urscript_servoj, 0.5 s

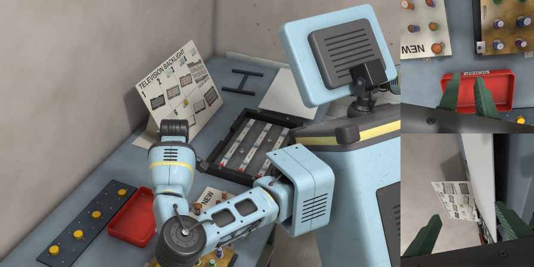R joints 132 52 -138 53 -146 -68 154, 675 -392 97, 49 86 -16, -11 -12 -99, 83. L joints 118 107 -65 131 104 -102 47, 296 474 146, 1 0 -100, -37 93 -1, 23. Torso joints 285. Base. Camera -576 804 1025, 74 -34 -59, -42 -91 1
servoj([2.3045, 0.9055, -2.4108, 0.9284, -2.5462, -1.1878, 2.6878]) # right
rq_move(62) # right
servoj([2.0679, 1.8752, -1.1421, 2.2906, 1.8132, -1.7800, 0.8275]) # left
rq_move(203) # left
set_torso([0.285])
set_base([0.000, 0.000, 0.0000])

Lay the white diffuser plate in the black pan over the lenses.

servoj([2.2709, 0.8929, -2.4002, 0.9172, -2.5313, -1.1847, 2.6644]) # right
